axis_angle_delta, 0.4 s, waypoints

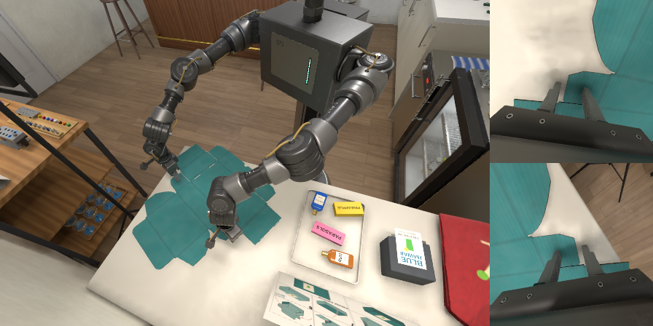R 674 -170 15, 0 9 -100, 5 -99 -9, 40. L 657 200 15, 1 -9 -100, 5 -99 9, 40. Base. Camera 754 509 852, -34 -49 -80, -75 65 -8

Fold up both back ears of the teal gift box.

right position: -0.1 1.2 -0.1; rotation: 0.91 0.42 -0.04 0.4
left position: 0.1 -1.2 -0.1; rotation: -0.77 0.63 0.08 0.3
base: 0.0 0.0 0.0
